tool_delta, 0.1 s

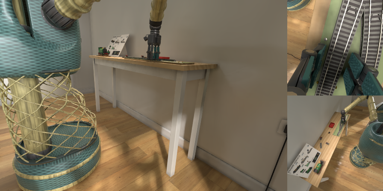R 68 25 1014, -2 100 -1, 78 2 63, 44. Base. Camera 855, 1 29 96, 100 -4 0

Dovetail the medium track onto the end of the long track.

R504501487 B500500500
